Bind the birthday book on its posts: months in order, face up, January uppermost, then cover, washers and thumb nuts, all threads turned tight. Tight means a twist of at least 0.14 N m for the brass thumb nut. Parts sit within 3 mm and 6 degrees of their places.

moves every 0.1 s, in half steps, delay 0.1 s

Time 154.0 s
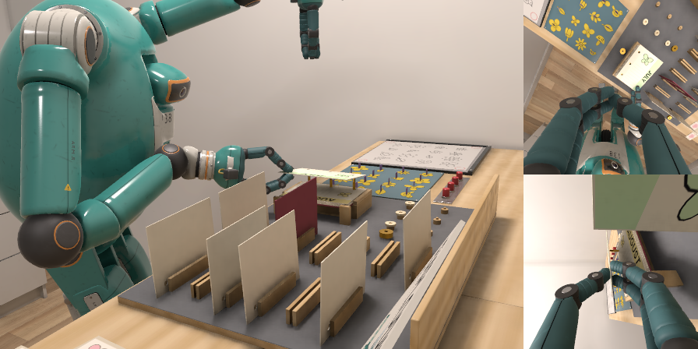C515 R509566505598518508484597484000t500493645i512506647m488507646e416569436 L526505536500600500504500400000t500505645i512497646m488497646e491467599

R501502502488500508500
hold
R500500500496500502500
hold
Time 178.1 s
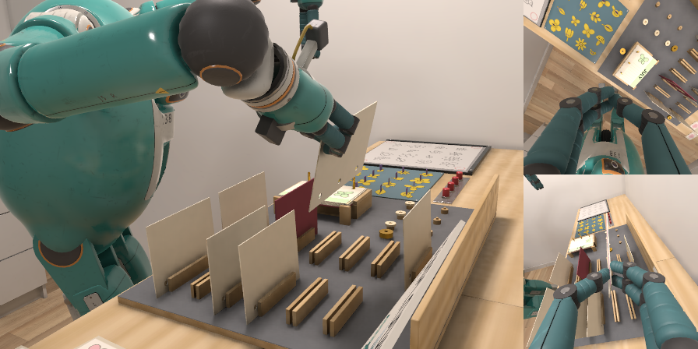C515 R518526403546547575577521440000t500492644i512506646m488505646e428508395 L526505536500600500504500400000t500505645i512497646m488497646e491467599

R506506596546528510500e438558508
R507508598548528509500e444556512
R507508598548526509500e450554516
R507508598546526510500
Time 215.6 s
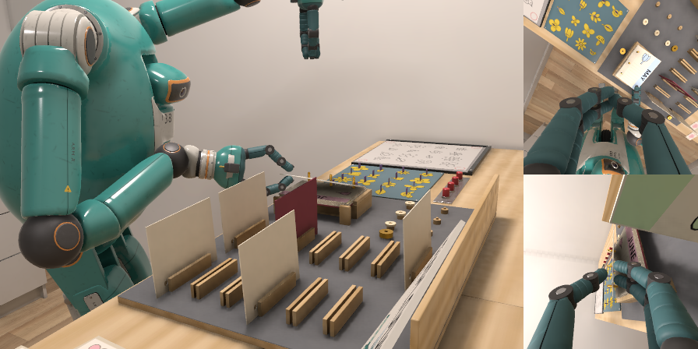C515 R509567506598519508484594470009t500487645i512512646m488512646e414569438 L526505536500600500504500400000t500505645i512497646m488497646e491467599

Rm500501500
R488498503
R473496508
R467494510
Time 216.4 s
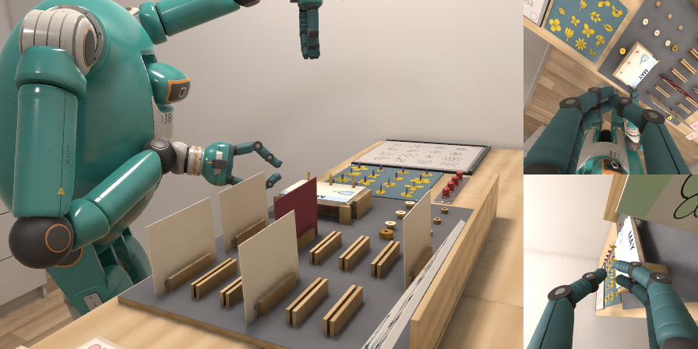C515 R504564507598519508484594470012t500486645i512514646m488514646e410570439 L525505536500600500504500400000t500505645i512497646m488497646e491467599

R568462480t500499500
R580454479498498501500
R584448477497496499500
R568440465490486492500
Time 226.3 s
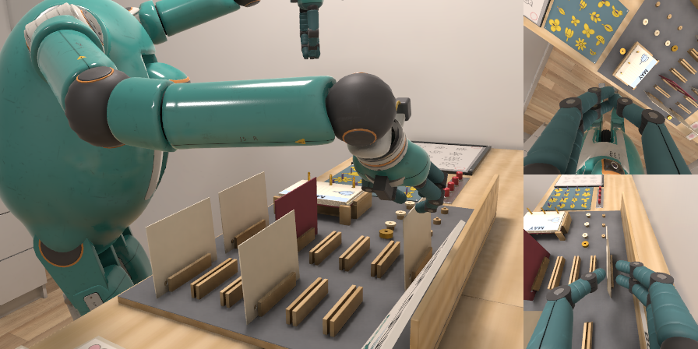C515 R549552419543562566586495448014t500484645i512515646m488515646e453516404 L526505536500600500504500400000t500505645i512497646m488497646e491467599

R497534503
R499534503
R498530501
R500524500t500503500i500497500m500497500
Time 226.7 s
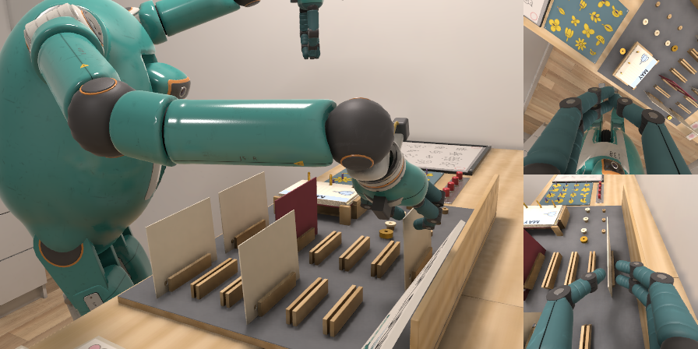C515 R548560420543562566586496448014t500484645i512515646m488515646e453519405 L526505536500600500504500400000t500505645i512497646m488497646e491467599

Rt500504500i500496500m500496500
Rm500496500
R500500500t500504500i500496500m500496500
Rt500504500i500496500m500496500
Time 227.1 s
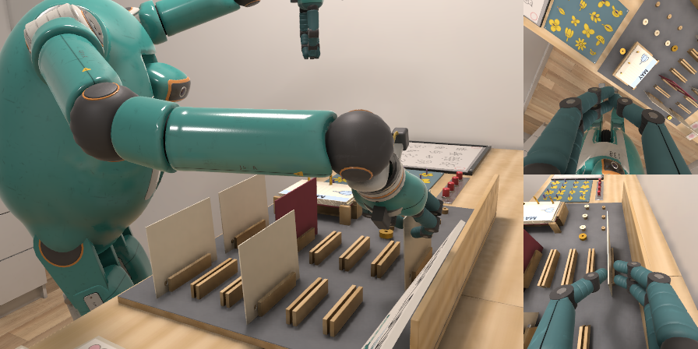C515 R548561420543562566585495448007t500488645i512512646m488511646e453520406 L526505536500600500504500400000t500505645i512497646m488497646e491467599

Ri500496500m500496500
Rt500504500i500496500m500495500
Rt500504500i500496500
Rt500502499i500499499m500499499
Rt500506496i500495497m500495497
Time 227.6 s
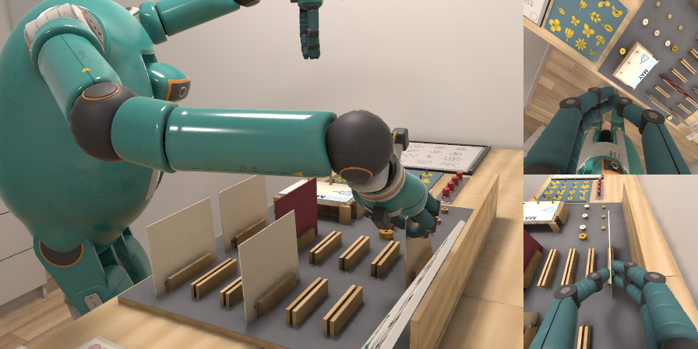C515 R548561420543562566585495448000t500492646i512508647m488507647e453520406 L526505536500600500504500400000t500505645i512497646m488497646e491467599

Rt500511493i500491495m500491495
Rt500512494m500490496
R500496500m500491496
R500482500
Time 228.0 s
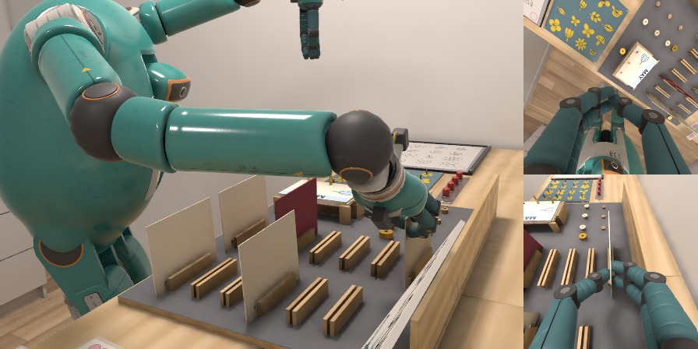C515 R548561420543562566585495448000t500493644i512507646m488506646e453520406 L526505536500600500504500400000t500505645i512497646m488497646e491467599

R500464500
R500442500e494468487
R500424500e495458485
R500410500e497456488
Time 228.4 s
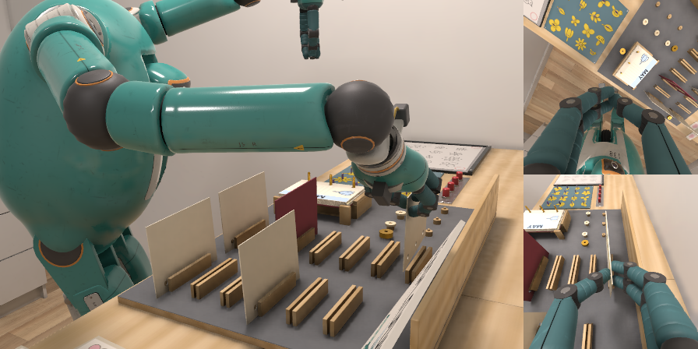C515 R548551420543562566585495448000t500493644i512507646m488506646e452516404 L526505536500600500504500400000t500505645i512497646m488497646e491467599

R501400502502500499500e498454490
R497404512509506500500
R490422526519512503500
R485452544530518504500
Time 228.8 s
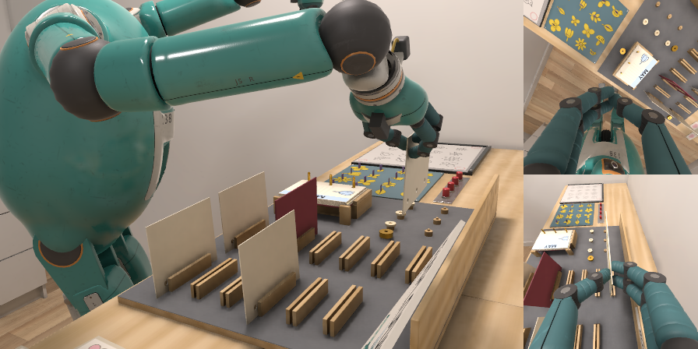C515 R548531422545559567584498446000t500493644i512507646m488506646e451507401 L526506536500600500504500400000t500505645i512497646m488497646e491467599

R481482559540524506500
R478500567545528506500
R477504570547528507500
R477508570547528507500
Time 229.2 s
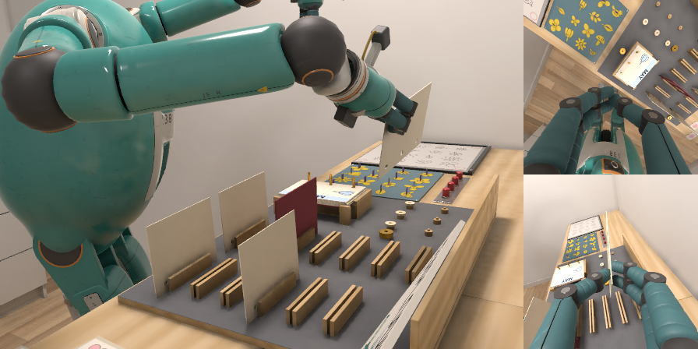C515 R543526437557537573570524433000t500493644i512507646m488506646e435511397 L526505536500600500504500400000t500505645i512497646m488497646e491467599

R478508569546528505500
R478508569545528506500
R477508570545530506500
R477506572545530506500
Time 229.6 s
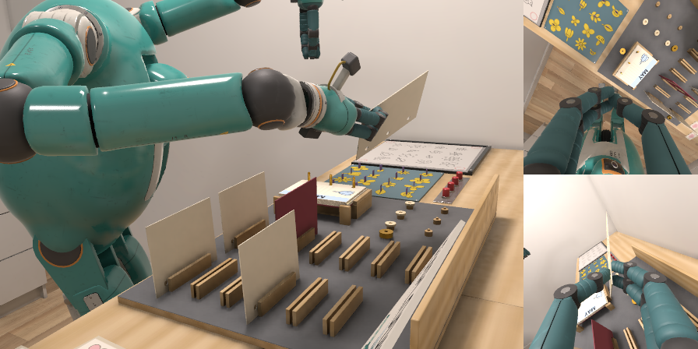C515 R539528452572516568553551432000t500493644i512507646m488506646e424519397 L526505536500600500504500400000t500505645i512497646m488497646e491467599

R477508572545528506500
R478512573545530506500
R479516575544530509500
R480520582543532512500
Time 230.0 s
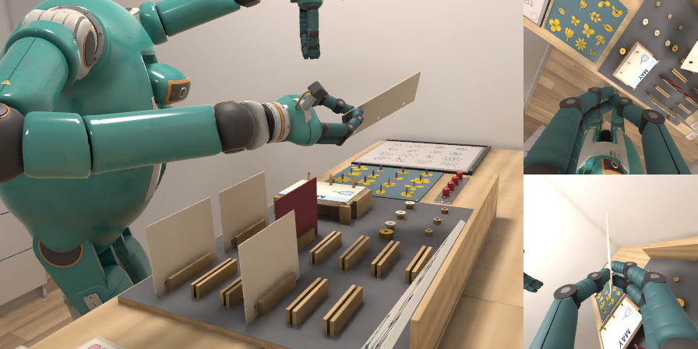C515 R535530466584502555537572441000t500493644i512507646m488506646e420524398 L526505536500600500504500400000t500505645i512497646m488497646e491467599

R481528583542534514500
R481540585537536518500
R483552589533536520500
R481564594530534524500
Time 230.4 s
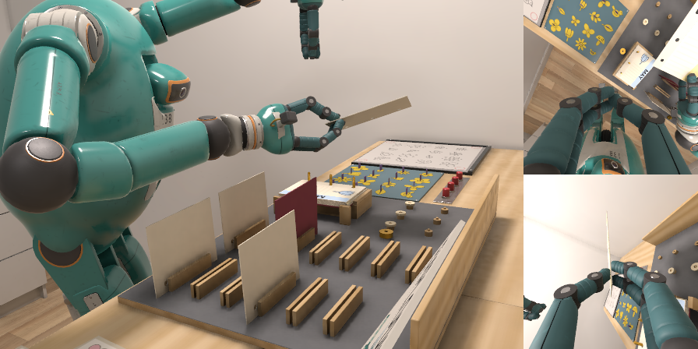C515 R530539487596500528511592462000t500493644i512507646m488506646e432543409 L526505536500600500504500400000t500505645i512497646m488497646e491467599

R476570597528532527500
R459570580521526521500e475612630
R443566554513518514500
R432560529508510507500
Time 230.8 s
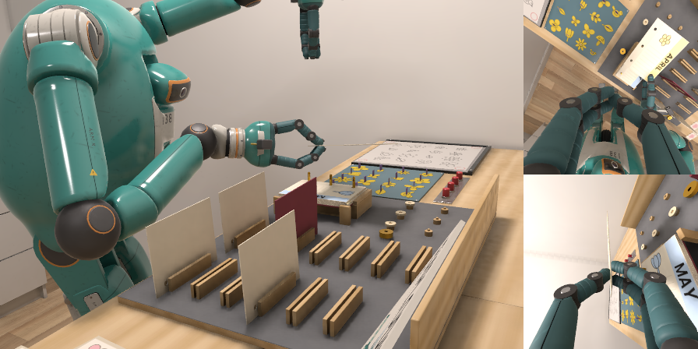C515 R523553503599512511491597476000t500493644i512507646m488506646e432563431 L526505536500600500504500400000t500505645i512497646m488497646e491467599

R432550511
R447536504
R464524503
R483512501
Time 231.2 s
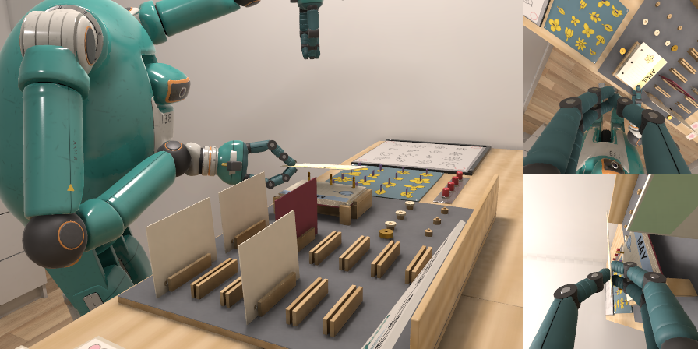C515 R510563506599514509489597479000t500493644i512507646m488506646e416569437 L526505536500600500504500400000t500505645i512497646m488497646e491467599

hold
hold
hold
hold
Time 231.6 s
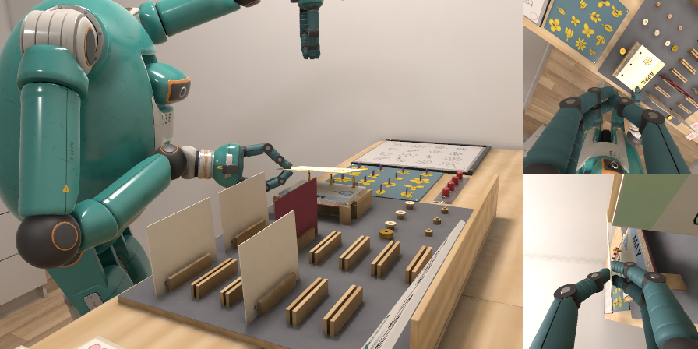C515 R509564506599514509489597479000t500493644i512507646m488506646e414569437 L526505536500600500504500400000t500505645i512497646m488497646e491467599

hold
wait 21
R503504501502498505500
R506506499504496509500
R506506499
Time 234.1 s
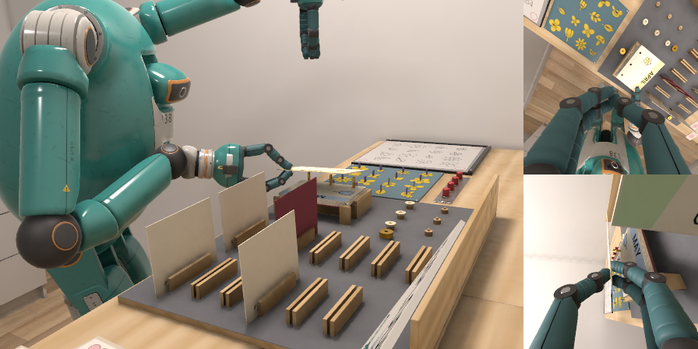C515 R509565506598516510486597480000t500493644i512507646m488506646e415569436 L526505536500600500504500400000t500505645i512497646m488497646e491467599

R502508499501498502500
hold
R500502500
hold
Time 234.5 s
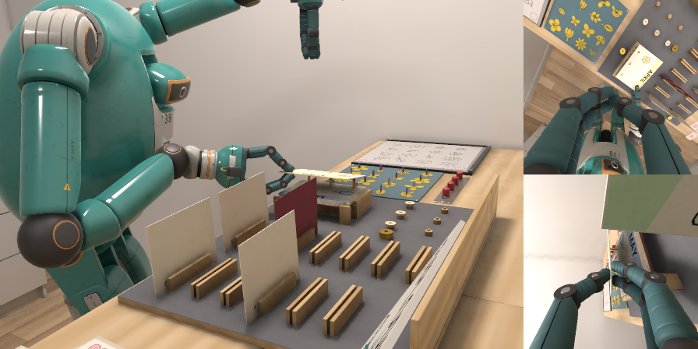C515 R510566506598517512485597480000t500493644i512507646m488506646e415568436 L526505536500600500504500400000t500505645i512497646m488497646e491467599

hold
Rt500510495i500492497m500490495
hold
hold
hold
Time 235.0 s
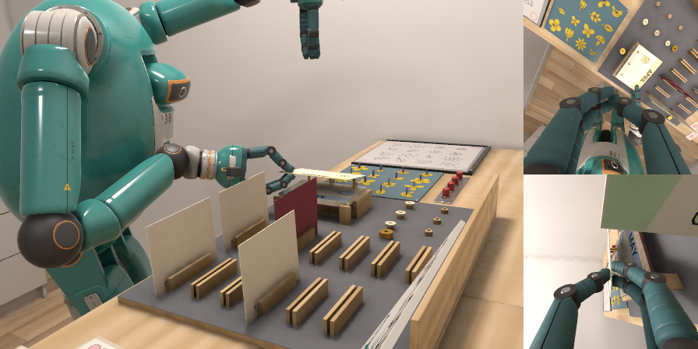C515 R510566506598518512485597480000t500493644i512507646m488506646e415568436 L526505536500600500504500400000t500505645i512497646m488497646e491467599

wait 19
R500500500499502498500
R500500500496504500500
R501502502492504501500
R503500501489502505500
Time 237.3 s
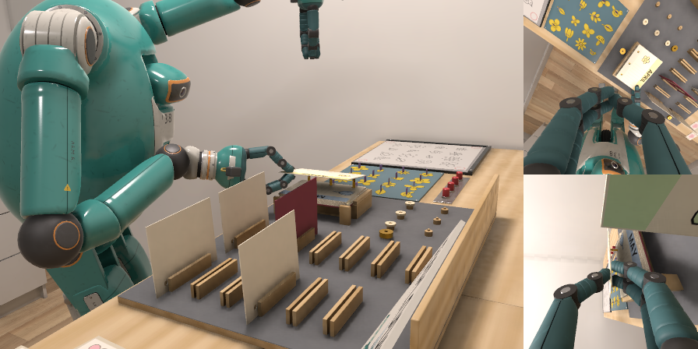C515 R510566506598518509485596478000t500493644i512507646m488506646e415569437 L526505536500600500504500400000t500505645i512497646m488497646e491467599

R503500501488500508500
R502500504490500507500
R501502502493500503500
Ri500491496m500491496
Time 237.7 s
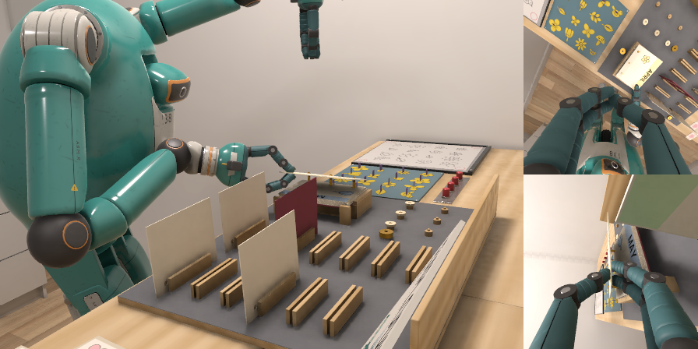C515 R510566506597523507480594471000t500493644i512507646m488506646e418569438 L526505536500600500504500400000t500505645i512497646m488497646e491467599

R500500500
hold
hold
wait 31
Rt500507497i500493497m500494498
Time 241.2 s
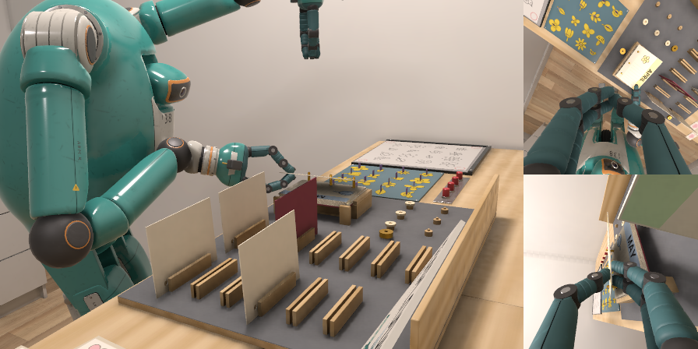C515 R510566506597523507480593470000t500493644i512507646m488506646e418569438 L526505536500600500504500400000t500505645i512497646m488497646e491467599

Rt500502499i500498499m500498499
Rt500499500i500501500m500501500
Rt500498500i500503500m500502500
Rt500497500i500504500m500503500
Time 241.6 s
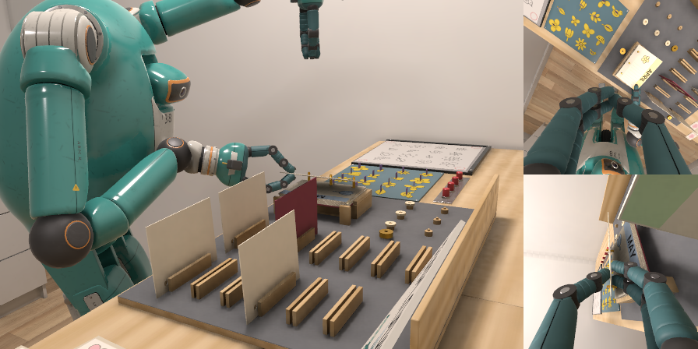C515 R510566506597523507480593470000t500491645i512508646m488507646e418569438 L526505536500600500504500400000t500505645i512497646m488497646e491467599

Rt500496500i500504500m500504500
Rt500497500m500504500
Rt500497500i500503500m500504500
hold
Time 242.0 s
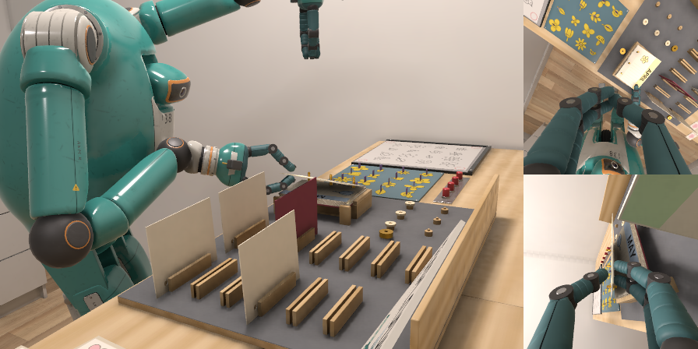C515 R510566506597523507480593470007t500488645i512512646m488511646e418569438 L526505536500600500504500400000t500505645i512497646m488497646e491467599

Ri500501500
R498500501
R490498502
R482496504
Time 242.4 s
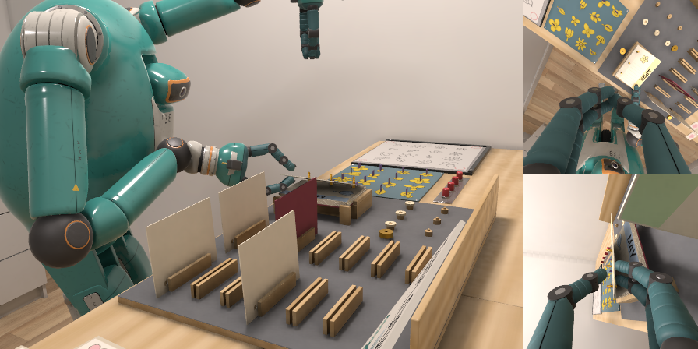C515 R510566506597523507480593470011t500486645i512514646m488513646e418569438 L526505536500600500504500400000t500505645i512497646m488497646e491467599

R471496504
R468496506
R474498505e487500499
R484496503t500498500i500501500m500501500
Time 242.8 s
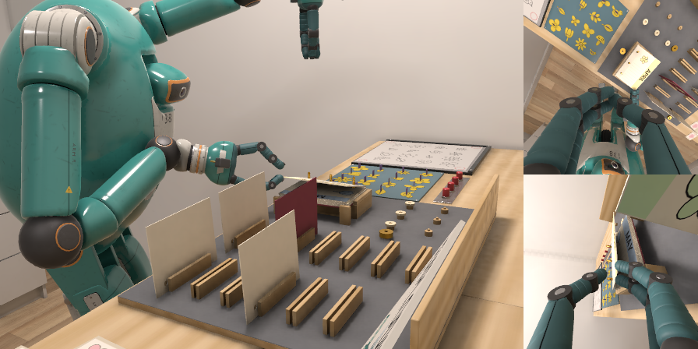C515 R504565508597523507480593470011t500486645i512514646m488513646e414570439 L526505536500600500504500400000t500505645i512497646m488497646e491467599

R505490498t500498501
R527484492
R550474484
R568464480
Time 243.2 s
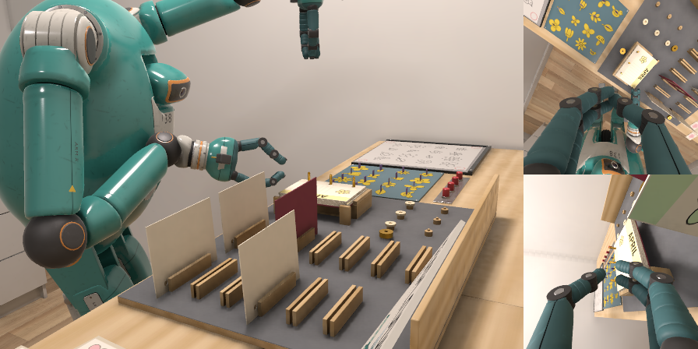C515 R506563507597523507480593470013t500484645i512515646m488514646e416570439 L526505536500600500504500400000t500505645i512497646m488497646e491467599

R579456482
R579452482499496498500
R565446473496484491500
R544442462493472484500
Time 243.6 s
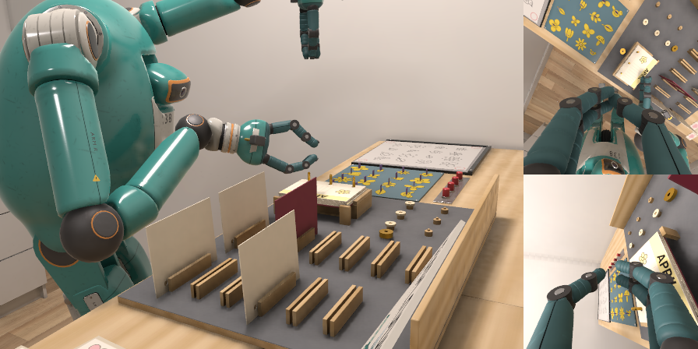C515 R523553502597521510483594469014t500484646i512515646m488514646e431567436 L526505536500600500504500400000t500505645i512497646m488497646e491467599

R521442455490464478500
R505448454487460477500e481388381
R490460454481458478500e473368387
R479470454476460480500e468362405
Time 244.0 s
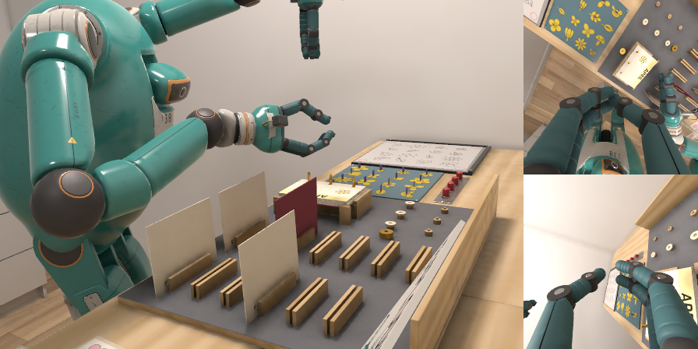C515 R528540493593508535508591459014t500484646i512515646m488514646e433548414 L526505536500600500504500400000t500505645i512497646m488497646e491467599

R469482457470462483500e462372430
R463490457467464484500e452392452
R456498461463466486500
R452502462461468487500
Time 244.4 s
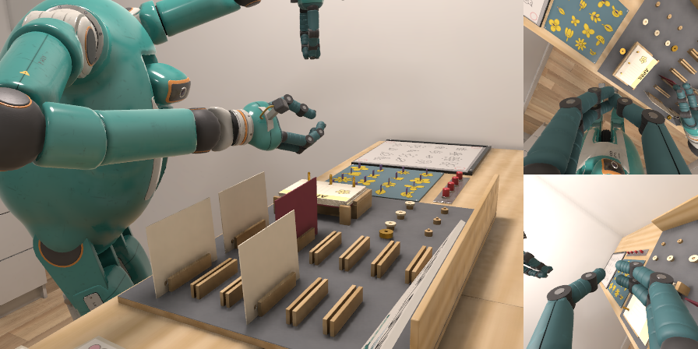C515 R520536484581508558532577445014t500484646i512515646m488514646e424520397 L526505536500600500504500400000t500505645i512497646m488497646e491467599

R450508463459472488500
R449510464459472488500
R449510464459472488500
R449508464459474488500
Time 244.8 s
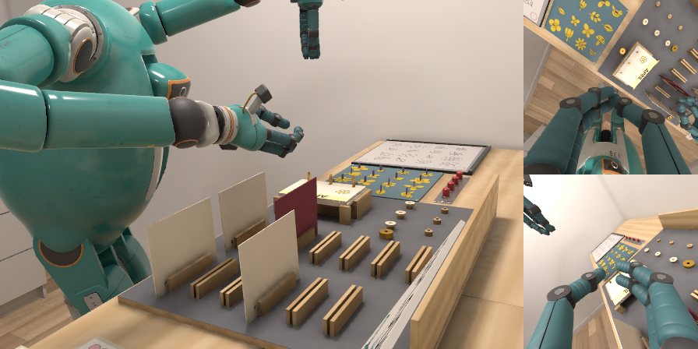C515 R508538476567522570552554434014t500484646i512515646m488514646e409512394 L526505536500600500504500400000t500505645i512497646m488497646e491467599

R448508467459474488500
R448510467459472488500
R448510467457472488500
R448508467458474490500
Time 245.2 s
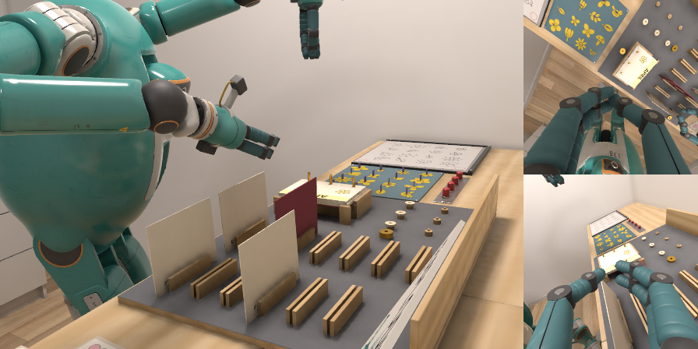C515 R497540468556539573569526433014t500484646i512515646m488514646e397508395 L526505536500600500504500400000t500505645i512497646m488497646e491467599

R448510467460472489500
R450516468462474489500e464480508
R458528475467478491500e472484506
R470540483475484494500e485494505
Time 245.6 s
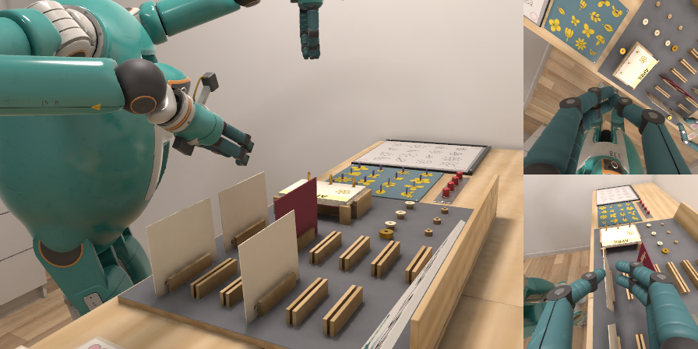C515 R485544461546557568583501444014t500484646i512515646m488514646e389503397 L526505536500600500504500400000t500505645i512497646m488497646e491467599

R485538491
R497530497497498499500
R500516500
R501506502
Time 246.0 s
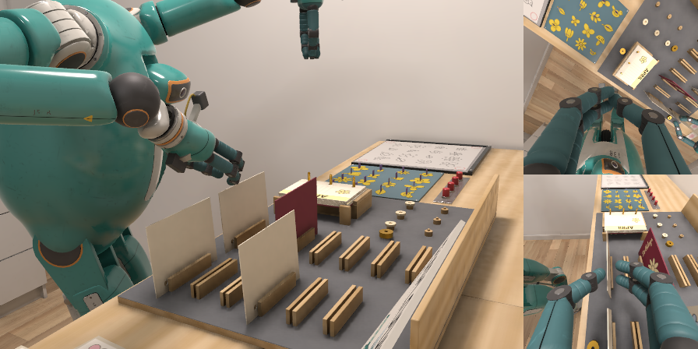C515 R482552459544561566586495448014t500484646i512515646m488514646e386503397 L526505536500600500504500400000t500505645i512497646m488497646e491467599

hold
R500500500
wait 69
R500502500
R500512500
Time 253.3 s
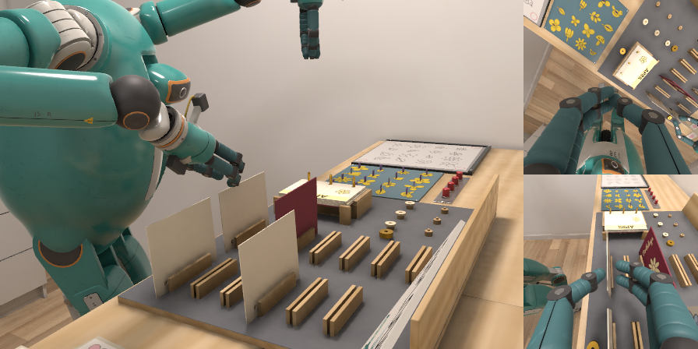C515 R482552459543561566585495448014t500484646i512515646m488514646e387504397 L526505536500600500504500400000t500505645i512497646m488497646e491467599

R498522501
R498530501
R498534501
R498530501
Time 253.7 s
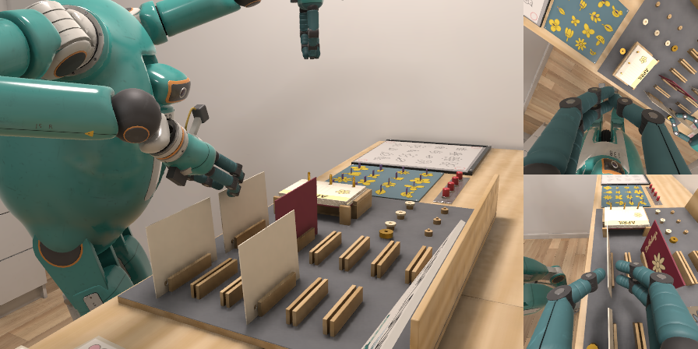C515 R482557460543561566585495448014t500484646i512515646m488514646e387505397 L526505536500600500504500400000t500505645i512497646m488497646e491467599

R500522500t500504500i500497501m500497501
R500512500t500505500i500496501m500496501
Rt500505500i500495500m500496500
Rt500505500i500494500m500494500
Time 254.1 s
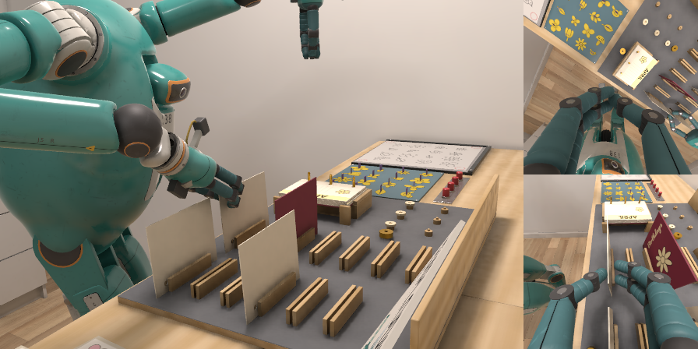C515 R482561460544561566585495448008t500488646i512512647m488512647e387507398 L526505536500600500504500400000t500505645i512497646m488497646e491467599

Rt500505500i500494500m500494500
Rt500505500i500494500m500494500
R500498500t500503499i500497499m500498499
R500484500t500508496i500494497m500495497
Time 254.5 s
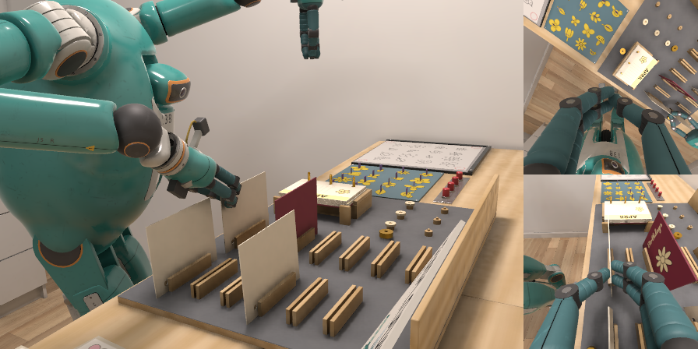C515 R482561460544561566585495448000t500492646i512507648m488507648e387507398 L526505536500600500504500400000t500505645i512497646m488497646e491467599

R500466500t500513493i500491495m500491495
R500444500t500513493i500490495m500490495e495472498
R500426500t500514493i500489495m500489495
R500410500
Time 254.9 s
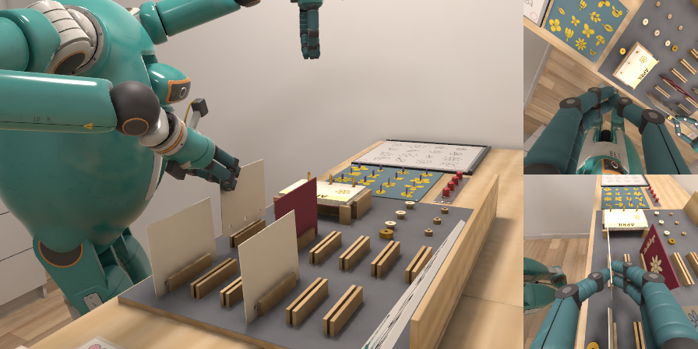C515 R482552459544562566585495448000t500493645i512507647m488507646e386504397 L526505536500600500504500400000t500505645i512497646m488497646e491467599

R503402501t500513494
R511408504507504501500
R525422511517510503500
R541454519530518504500e525496493
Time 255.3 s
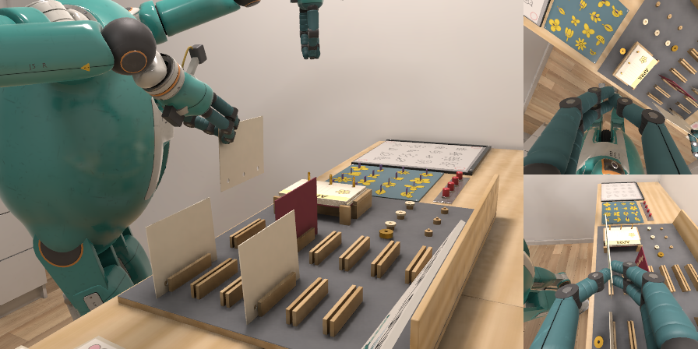C515 R483531460545560567584497446000t500493645i512507647m488507646e386500397 L526505536500600500504500400000t500505645i512497646m488497646e491467599

R555484525542524505500
R562502529546528505500
R562510531546528505500
R561514532545528506500
